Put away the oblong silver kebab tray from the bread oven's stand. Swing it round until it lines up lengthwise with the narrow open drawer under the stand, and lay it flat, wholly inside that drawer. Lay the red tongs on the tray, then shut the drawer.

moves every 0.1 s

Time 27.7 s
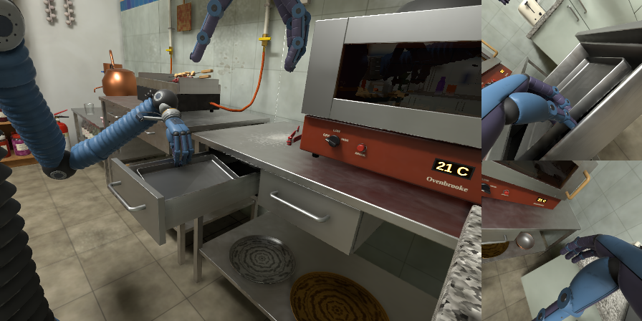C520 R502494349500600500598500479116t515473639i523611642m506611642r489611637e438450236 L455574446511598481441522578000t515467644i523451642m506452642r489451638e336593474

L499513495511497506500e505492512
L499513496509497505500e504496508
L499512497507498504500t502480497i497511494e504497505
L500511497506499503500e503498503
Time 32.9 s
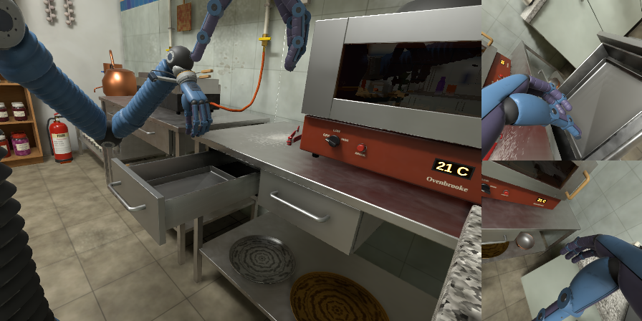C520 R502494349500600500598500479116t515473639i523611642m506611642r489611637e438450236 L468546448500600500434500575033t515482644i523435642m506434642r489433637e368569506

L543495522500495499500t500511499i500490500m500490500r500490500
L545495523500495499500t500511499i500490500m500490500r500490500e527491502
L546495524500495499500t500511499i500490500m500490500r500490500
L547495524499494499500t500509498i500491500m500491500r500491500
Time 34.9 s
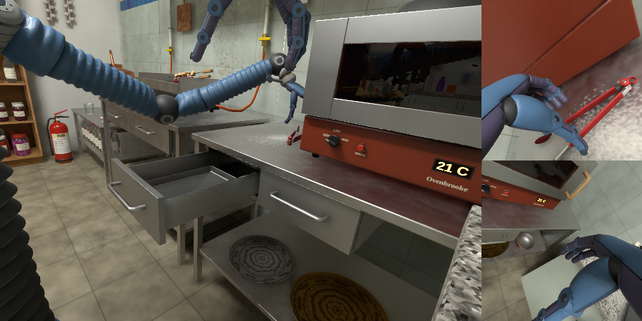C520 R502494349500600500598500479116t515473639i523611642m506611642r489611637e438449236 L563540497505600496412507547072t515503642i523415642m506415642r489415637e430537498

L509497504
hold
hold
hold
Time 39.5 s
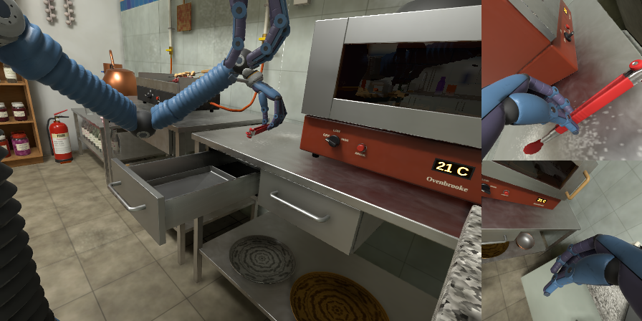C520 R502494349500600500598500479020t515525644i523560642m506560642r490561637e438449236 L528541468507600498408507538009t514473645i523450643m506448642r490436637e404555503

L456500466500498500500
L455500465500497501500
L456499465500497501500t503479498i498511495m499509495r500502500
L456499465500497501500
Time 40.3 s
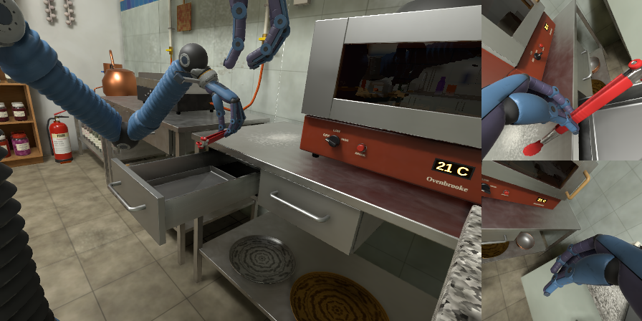C520 R502494349500600500598500479020t515525644i523560642m506560642r490561637e438450236 L493543440507600498405508530009t515473644i524450643m506448642r490440637e387568500

L457499466500498501500e489512492
L459499467500498501500
L463500470500498501500r500501500
L472499478
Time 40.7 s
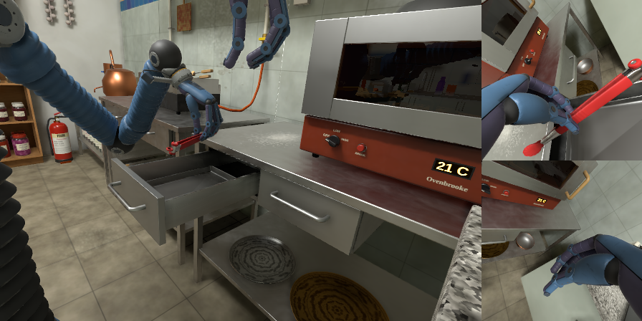C520 R502494349500600500598500479020t515525644i523560642m506560642r490561637e438449236 L475544425507600498404507527009t515473644i524450643m506448642r490442637e383572497

L481499486499500502500
L491498493
L497498497500500501500
L499497499
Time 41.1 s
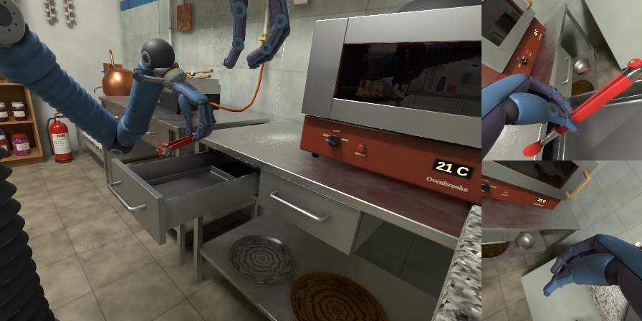C520 R502494349500600500598500479020t515525644i523560642m506560642r490561637e438449236 L471544423505600498404506527009t515473644i524450643m506448642r490442637e383573496

Lm499510494r500501500
hold
hold
hold
R497497499
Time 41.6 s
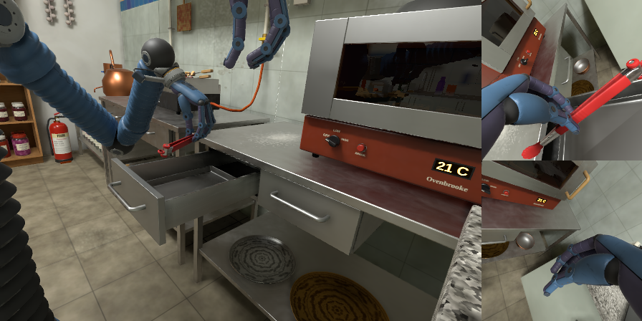C520 R502494349500600500598500479020t515525644i523560642m506560642r490561637e438449236 L471544423505600498404505527009t515473644i524450643m505449641r490443637e383573496

hold
R498497499
hold
hold
L499506500
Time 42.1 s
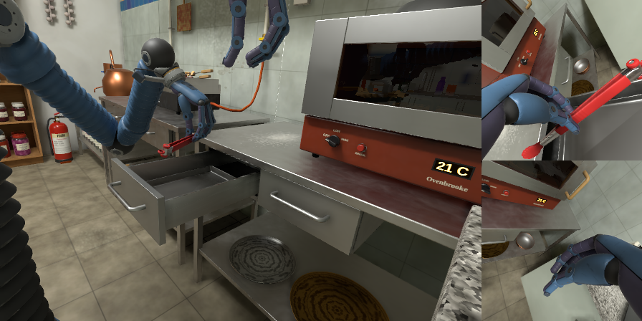C520 R502493349500600500598500479020t515525644i523560642m506560642r490561637e438449236 L471544423505600498404505527009t515473644i524450643m505449641r490443637e383573496

L499516500
L498528500500499499500
L498536500500498499500
L498540500501498499500
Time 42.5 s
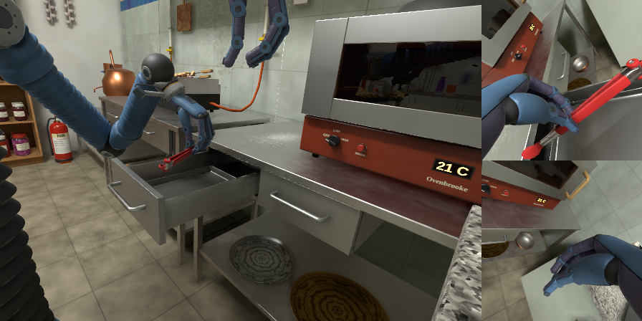C520 R502493349500600500598500479020t515525644i523560642m506560642r490561637e438449236 L471555423506600498404506526009t515473644i524450643m505449641r490443637e373577495

L499540500
L500534501500499499500e470512491
L503527504
L505522505
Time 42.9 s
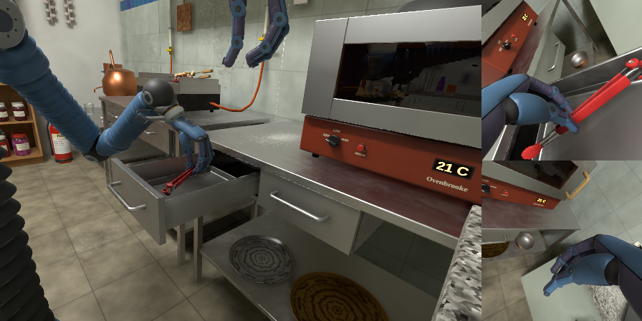C520 R502493349500600500598500479020t515525644i523560642m506560642r490561637e438449236 L472570424506600498403507524009t515473644i524450643m505449641r490443637e361582492

L505520505
L502518503
L501515501
L499513499
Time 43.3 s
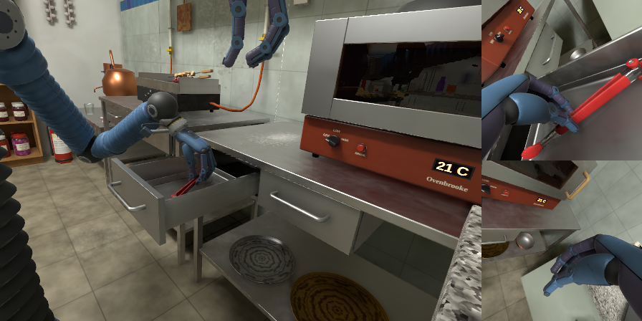C520 R502493349500600500598500479020t515525644i523560642m506560642r490561637e438449236 L474579425506600498403507524009t515473644i524450643m505449641r490443637e355583492

L499511499m500510494r500501500
L499506500
L499501500
hold
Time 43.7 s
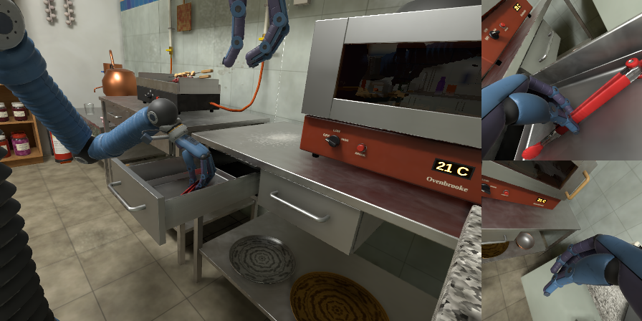C520 R502493349500600500598500479020t515525644i523560642m506560642r490561637e438449236 L474583425507600498403507524009t515473644i524450643m506449641r490444637e353583491

hold
Lt501484500i498508497m500508496r500501500
Lt500495500i499503499m500503499
Lt500500499i500499500m500499500r500499500
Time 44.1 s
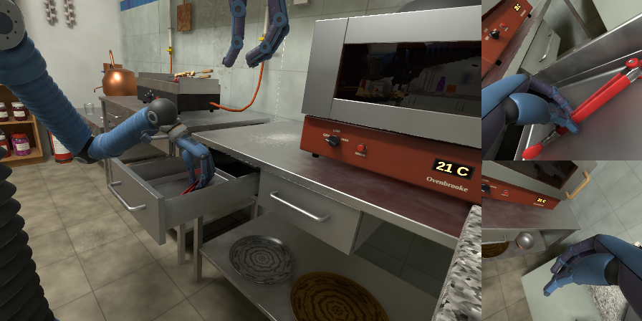C520 R502493349500600500598500479020t515525644i523560642m506560642r490561637e438449236 L473582425507600498403507524011t515475645i524449643m506449642r490445637e353583491

Lt500501500
Lm500499499r500498500
Lt500501500i500500499m500500499r500498500
Lt500501500i500498499m500498499r500496500
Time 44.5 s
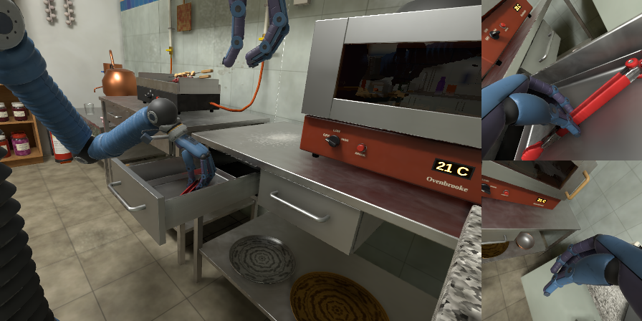C520 R502493349500600500598500479020t515525644i523560642m506560642r490561637e438449236 L473582425507600498403507524017t515478644i524446643m506445642r490442637e353583491

Lt500504500i500493499m500493500r500493500
Lt500509500i499486499m500488500r500490501
Lt500512499i498484498m499485499r500489501
Lt499513499i498484498m499485499
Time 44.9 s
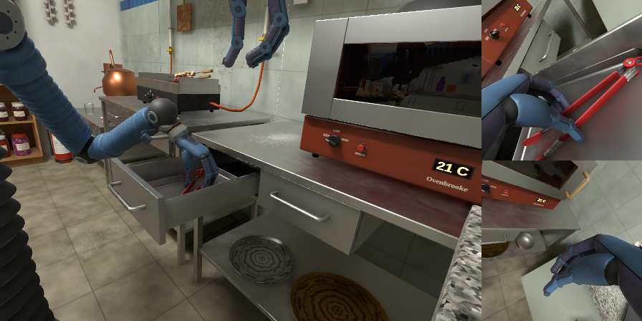C520 R502493349500600500598500479020t515525644i523560642m506560642r490561637e438449236 L473582425507600498403507524046t515490644i523429641m506429641r490429638e353583491

Lt499514498i499489499m499485499r500491500
Lt500515497i500493501m500491500r500489499
Lt500509498m501498501r500488499
Lt500499500i501499501r500495500
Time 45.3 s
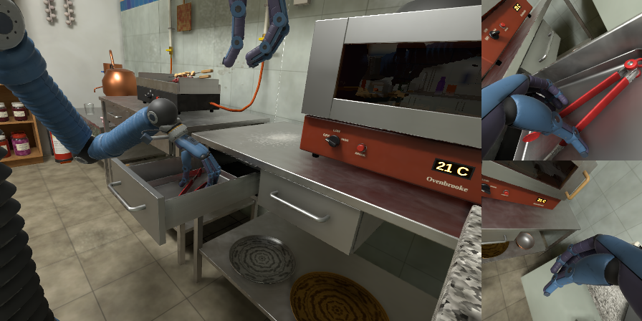C520 R502493349500600500598500479020t515525644i523560642m506560642r490561637e438449236 L473582425507600498403507524071t515505642i523419642m506419642r490416637e353583491

Lt500494501r500501500
Lt500494501m500501500r500504500
Lt500496501
R498499499 L499497499
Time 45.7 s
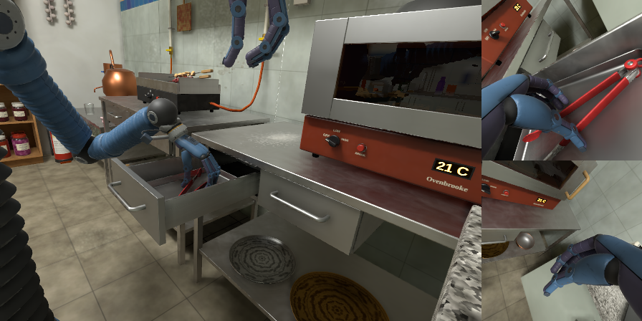C520 R502493349500600500598500479020t515525644i523560642m506560642r490561637e438449236 L473582425507600498403507524063t515498643i523420642m506420642r490419637e353583491

R492504500500498500500 L500490499t500499500
R485510502500495501500 L500483500
R476519504500491502500 L499477500
R468527505500488502500 L499472499
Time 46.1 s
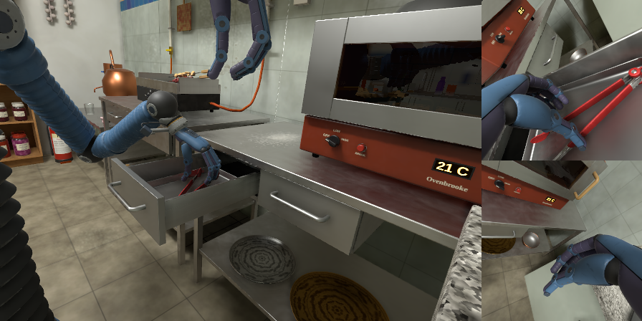C520 R495500350498600500599502488020t515525644i523560642m506560642r490561637e437452234 L473576425507600498403507524062t515497643i523420642m506420642r490419637e356582492

R462532506499486502500 L499463499
R459533507499485503500 L499454500
R458534508500485503500 L497447504
R459535508500485503500 L494445509e531486510
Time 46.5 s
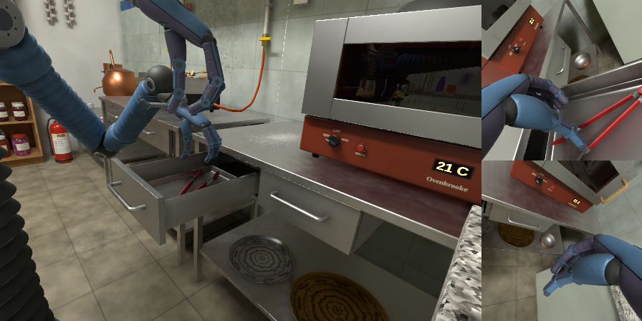C520 R478514353495600498599505509020t515525644i523560642m506560642r490561637e436459230 L473557427507600498403507524062t515497643i523420642m506420642r490419637e368578496

R459535507499485503500 L488451521e516485513
R459535507499485503500 L482460533500501501500e498486516
R459535508500485503500 L477470542499501502500e481490516
R459534508500485503500 L474477545e472495511
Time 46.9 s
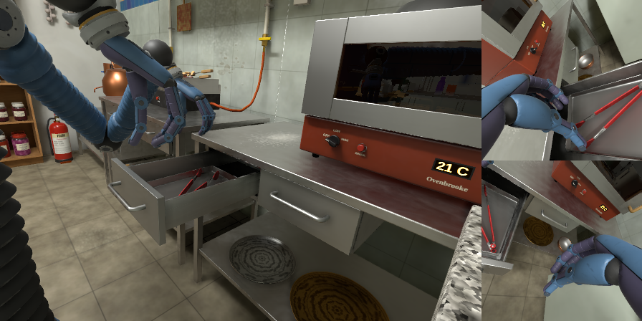C520 R461530356492600495595509531020t515525644i523560642m506560642r490561637e436468227 L465542441506600497403506525062t515497643i523420642m506420642r490419637e368573502

R459534507500485503500 L473481547e467498507
R459535507499485503500 L474482548e468500504
R459535507499485503500 L475483546e465491512
R459535508499485503500 L476485542e463484518
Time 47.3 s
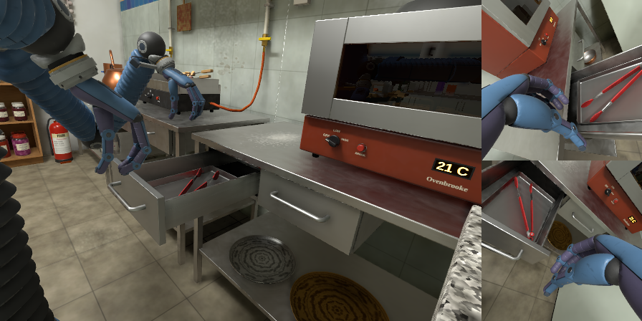C520 R444545359490599491585513550020t515525644i523560642m506560642r490561637e437477228 L455535460506600497403506525062t515497643i523420642m506420642r490419637e354572504

R460535508500486503500 L482487532501499500500e472488513
R460536509500487503500 L488491520
R464538511500489503500 L494495509501500500500
R466539514500491502500
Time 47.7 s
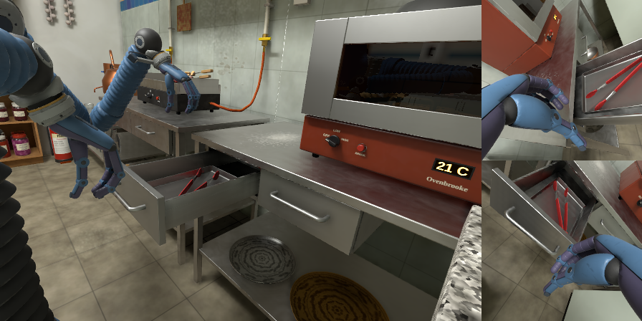C520 R428561363488599489575517564020t515525644i523560642m506560642r490561637e438488231 L450533468506600497403507525062t515497643i523420642m506420642r490419637e347568507

R470542518500494501500
R474542520500497500500
R477540520500499500500
R480536518
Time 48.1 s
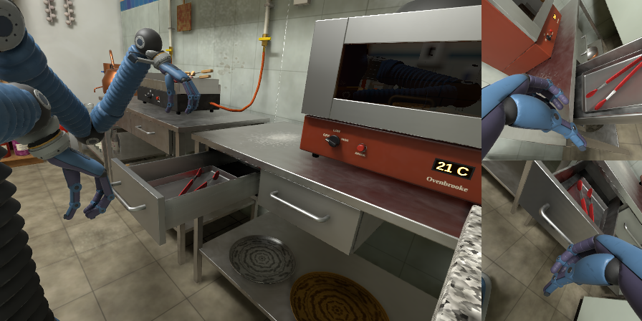C520 R418579372487598488572517568020t515525644i523560642m506560642r490561637e441503242 L450533468506600498403506525062t515497643i523420642m506420642r490419637e347568508

R485527514 L498498499
R490517509
R495507504
R498502501
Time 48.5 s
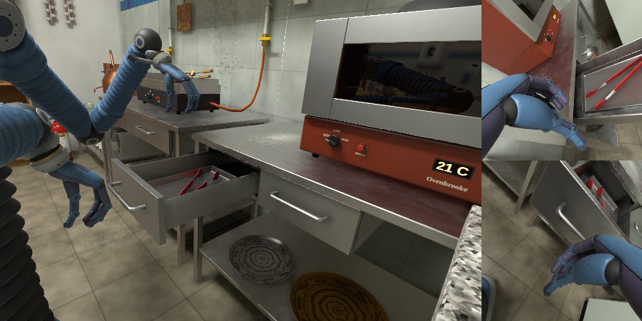C520 R415585375488599488572517568020t515525644i523560642m506560642r490561637e442511248 L450533468506600498403506525062t515497643i523420642m506420642r490419637e347568508

hold
hold
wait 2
R504498504
R509498509
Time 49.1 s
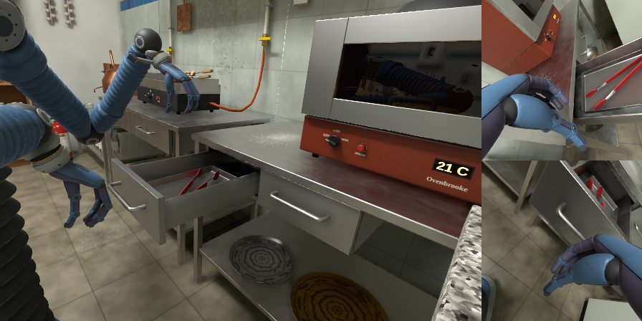C520 R415586376488599488572517568020t515525644i523560642m506560642r490561637e442511248 L450533468506600498403506525062t515497643i523420642m506420642r490419637e346568508

R513499512
R516499513
R522499517501500499500
R529499521502500498500m500503501
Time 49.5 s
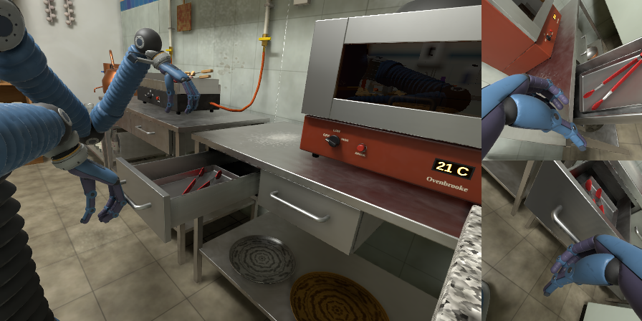C520 R421586381488599488572517568019t515525644i523560642m506557641r490561637e444510253 L450533468506600498403506525062t515497643i523420642m506420642r490419637e347568508

R534499524502500498500m500504501
R536498525502500498500
R537498526502500497500m500505501
R538499526502500497500
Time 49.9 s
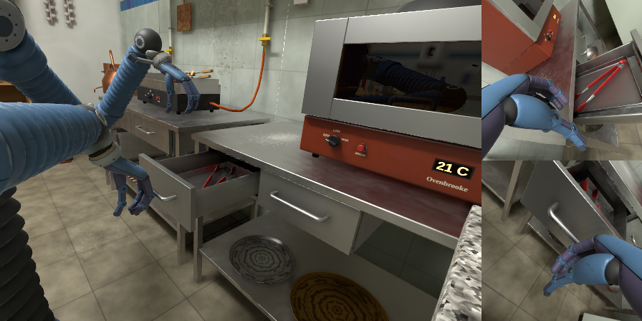C520 R436586392491599491572513568019t515525644i523560642m506558642r490561637e446509260 L450533468506600498403506525062t515497643i523420642m506420642r490419637e347568508

R538499526503501497500m500505501
R538499526503501498500
R537499526503500498500
R537498526502500497500
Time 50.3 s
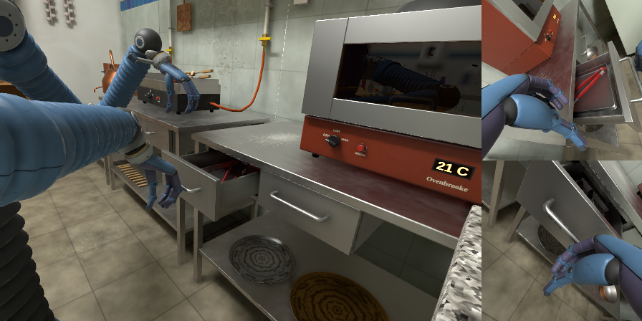C520 R450587402493600494572509568020t515525644i523560642m506560642r490561637e448509268 L450533468506600498403506525062t515497643i523420642m506420642r490419637e347568508

R537498526502500497500
R537498526503500497500e502509524
R537499526503500497500e495530521
R536499526503501497500e488549521
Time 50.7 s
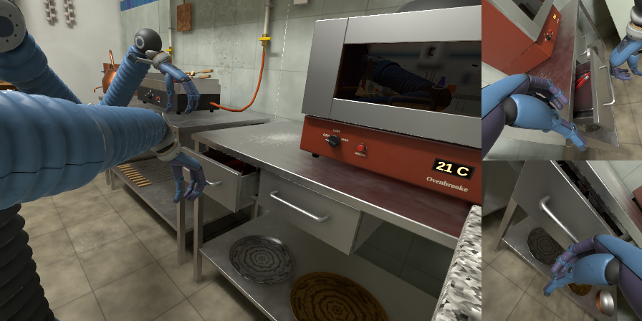C520 R468587415497600497572504569020t515525644i523560642m506560642r490561637e448513277 L450533468506600498403506525062t515497643i523420642m506420642r490419637e347568508

R534498524e485552523
R530499522502500498500e490535525
R524499518e496515522
R517498514m499503500
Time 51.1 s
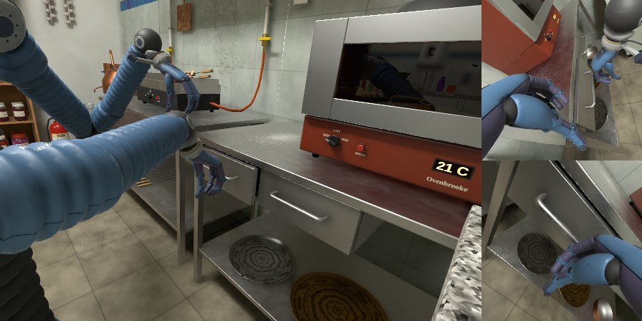C520 R481588424499600499572501569021t515525644i523560642m506561642r490561637e444527286 L450533468506600498403506525062t515497643i523420642m506420642r490419637e347568508

R512498511
R511498509m500501500
R510498509501500499500m500499500
R509498508
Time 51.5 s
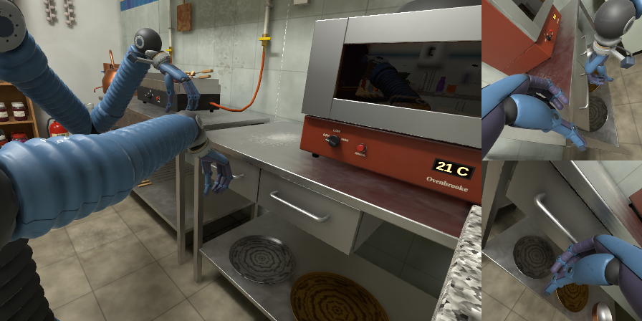C520 R485587428500600500573500569017t515525644i523560642m505553640r490561637e445527290 L450533467506600498403506525062t515497643i523420642m506420642r490419637e347568508

R507498506m501509502 L500499500
R505498505499500501500
R505498504m501517504r500504501 L500499500
Rm501520504r499505501
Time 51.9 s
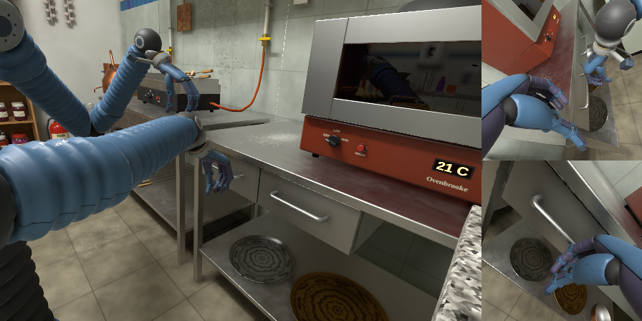C520 R486588429502600502573497568014t515525644i523560642m506548639r490557637e444528290 L450533467506600498403506525062t515497643i523420642m506420642r490419637e347568508

Rm501522505r499506501 L499498500
R501496501t499497500i500501500m501524505r499507501
R496492495t499494500i500505500m501530504r499510500
R487487488t500491500i500508500m501529502r499514500
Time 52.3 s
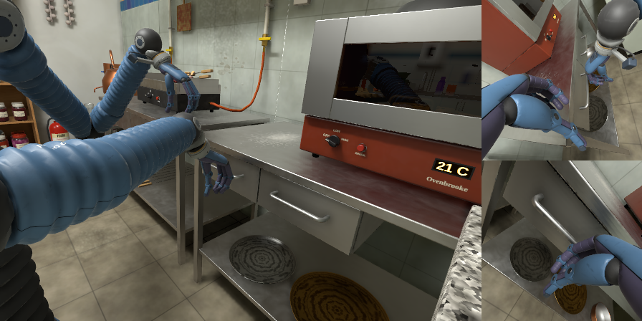C520 R485588428502600502573497568023t515522644i523561642m506557641r489564638e444528289 L450533468506600497403506525062t515497643i523420642m506420642r490419637e347568508

R478479480t500489500i500510501m500534500r500510500
R471478473t500489499i500510500m500529498r501508500e500494474 L498497498
R468481470t500489499i500511500m500504500r501507500e498498471
R471484473t500492499m500490501e498498476
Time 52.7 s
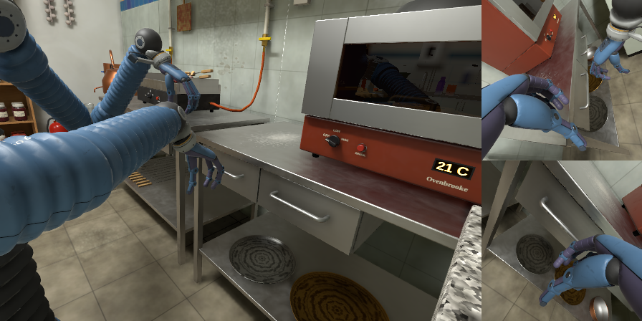C520 R475580419501600501573499568060t515508644i523575642m506592641r490577638e445525278 L450533468506600498403506525062t515497643i523420642m506420642r490419637e347568508

R479488480m500487501e499498483
R487493489
R494496496
hold
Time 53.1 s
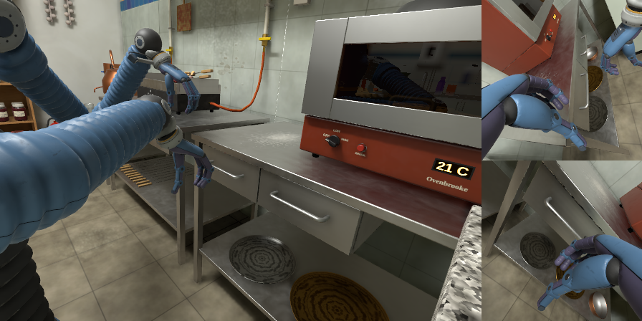C520 R469578413500600500573500569060t515504643i523579642m506579642r490580638e444525272 L450533468506600497403506525062t515497643i523420642m506420642r490419637e347568508

hold
hold
hold
hold
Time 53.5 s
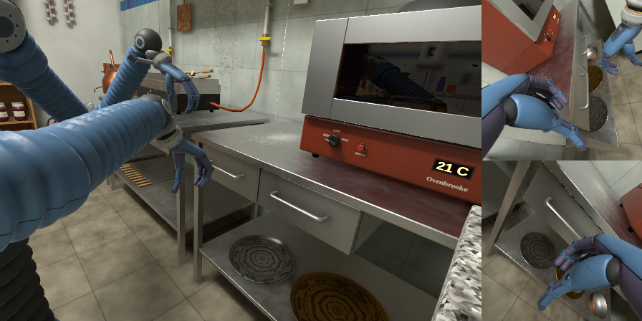C520 R469578413500600500573500569060t515504643i523579642m506579642r490580638e444524272 L450533468506600498403506525062t515497643i523420642m506420642r490419637e347568508

hold
hold
hold
hold
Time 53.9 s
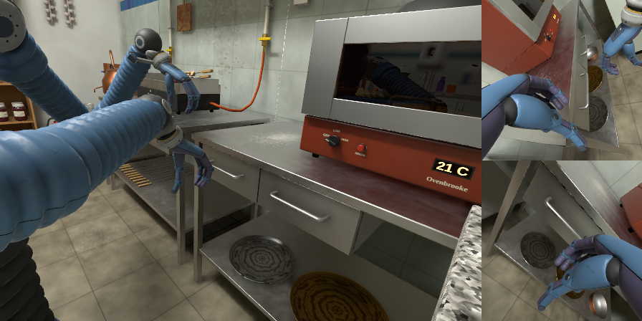C520 R469578413500600500573500569060t515504643i523579642m506579642r490580638e444524272 L450533468506600498403506525062t515497643i523420642m506420642r490419637e347568508

done
